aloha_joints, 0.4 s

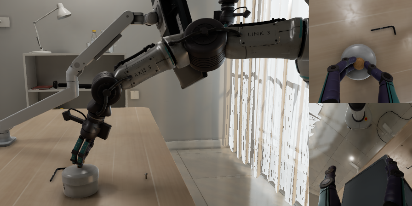R joints 146 -3 47 75 -22 -80 -43, 326 2 1076, 0 0 -100, 0 100 0, 83, tips 0 -50 96, 8 49 97, -8 49 97. L joints 94 22 -35 39 48 -41 68, 452 450 823, 33 18 -93, 47 -88 0, 13, tips 0 11 96, 8 -13 96, -8 -14 97. Torso joints 292. Camera -63 829 1055, 62 -77 -17, -78 -63 -1
[1.644, 0.381, -0.604, 0.675, 0.830, -0.715, 1.181, 0.15, 0.000, 0.011, 0.096, 0.008, -0.013, 0.096, -0.008, -0.014, 0.097, 2.557, -0.051, 0.820, 1.301, -0.391, -1.397, -0.756, 1.00, 0.000, -0.050, 0.096, 0.008, 0.049, 0.097, -0.008, 0.049, 0.097, 0.292]

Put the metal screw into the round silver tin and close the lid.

[1.742, 0.361, -0.628, 0.755, 0.808, -0.734, 1.166, 0.00, 0.000, -0.004, 0.088, 0.008, -0.002, 0.092, -0.008, -0.001, 0.092, 2.556, -0.051, 0.820, 1.301, -0.391, -1.398, -0.756, 1.00, 0.000, -0.050, 0.096, 0.008, 0.049, 0.097, -0.008, 0.049, 0.097, 0.292]
